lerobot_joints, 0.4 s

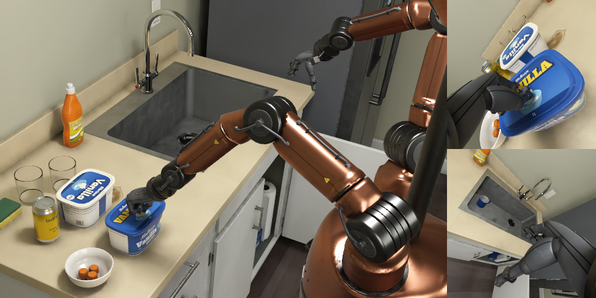R joints -37 -8 -58 120 -55 27 38, 399 -404 346, 0 -1 -100, 91 -43 0, 81, tips 13 -10 103, 18 89 104, 3 90 105, -11 90 102. L joints -26 70 -36 82 10 0 14, 645 108 91, 3 -2 -100, -99 -15 -3, 0, tips 29 -50 92, 17 -35 53, 5 -34 54, -8 -31 50. Torso joints 289. Camera -24 1171 1138, 32 -77 -55, -90 -43 7
{"right_j1.pos": -37.2, "right_j2.pos": -7.9, "right_j3.pos": -57.8, "right_j4.pos": 120.2, "right_j5.pos": -55.4, "right_j6.pos": 26.7, "right_j7.pos": 38.1, "right_grip.pos": 100, "right_thumb_x.pos": 12.5, "right_thumb_y.pos": -10.3, "right_thumb_z.pos": 103.3, "right_index_x.pos": 17.7, "right_index_y.pos": 89.0, "right_index_z.pos": 104.3, "right_middle_x.pos": 3.3, "right_middle_y.pos": 89.6, "right_middle_z.pos": 105.3, "right_ring_x.pos": -10.5, "right_ring_y.pos": 89.9, "right_ring_z.pos": 102.2, "left_j1.pos": -25.7, "left_j2.pos": 69.5, "left_j3.pos": -35.6, "left_j4.pos": 82.2, "left_j5.pos": 9.9, "left_j6.pos": -0.3, "left_j7.pos": 13.7, "left_grip.pos": 0, "left_thumb_x.pos": 28.6, "left_thumb_y.pos": -49.8, "left_thumb_z.pos": 91.6, "left_index_x.pos": 17.2, "left_index_y.pos": -35.2, "left_index_z.pos": 53.4, "left_middle_x.pos": 4.6, "left_middle_y.pos": -34.2, "left_middle_z.pos": 53.5, "left_ring_x.pos": -8.4, "left_ring_y.pos": -31.3, "left_ring_z.pos": 49.5, "t1.pos": 288.9}

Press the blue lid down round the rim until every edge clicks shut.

{"right_j1.pos": -37.2, "right_j2.pos": -7.7, "right_j3.pos": -58.0, "right_j4.pos": 120.2, "right_j5.pos": -55.2, "right_j6.pos": 26.6, "right_j7.pos": 38.0, "right_grip.pos": 100, "right_thumb_x.pos": 12.5, "right_thumb_y.pos": -10.3, "right_thumb_z.pos": 103.3, "right_index_x.pos": 17.8, "right_index_y.pos": 89.0, "right_index_z.pos": 104.3, "right_middle_x.pos": 3.3, "right_middle_y.pos": 89.6, "right_middle_z.pos": 105.3, "right_ring_x.pos": -10.6, "right_ring_y.pos": 89.9, "right_ring_z.pos": 102.2, "left_j1.pos": -26.8, "left_j2.pos": 68.0, "left_j3.pos": -36.3, "left_j4.pos": 82.8, "left_j5.pos": 9.7, "left_j6.pos": 1.5, "left_j7.pos": 13.6, "left_grip.pos": 0, "left_thumb_x.pos": 29.1, "left_thumb_y.pos": -53.5, "left_thumb_z.pos": 87.2, "left_index_x.pos": 17.5, "left_index_y.pos": -35.6, "left_index_z.pos": 53.3, "left_middle_x.pos": 4.6, "left_middle_y.pos": -34.2, "left_middle_z.pos": 53.4, "left_ring_x.pos": -8.6, "left_ring_y.pos": -30.5, "left_ring_z.pos": 50.3, "t1.pos": 289.0}
